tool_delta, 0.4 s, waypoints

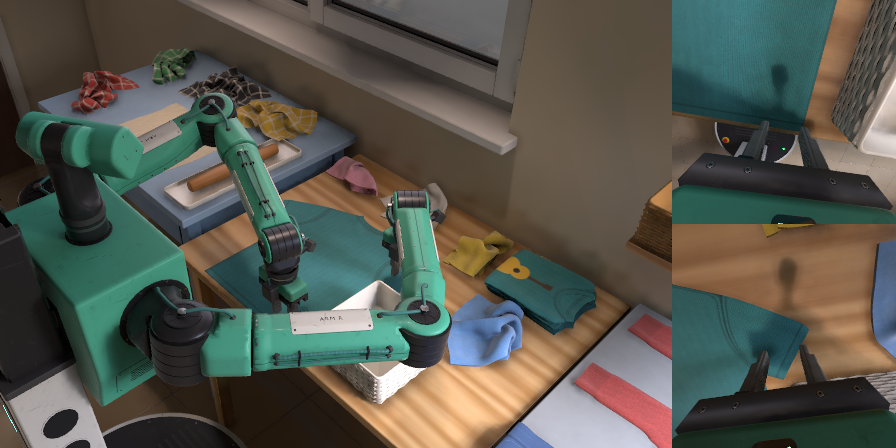R 161 1070 1148, -1 100 0, 69 0 -72, 44. L -115 1058 1010, -1 100 0, 68 1 -74, 44. Base. Camera 1114, 0 62 78, 100 0 0

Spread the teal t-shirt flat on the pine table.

R502497527500500500500 L499505541500500500500 B500500500
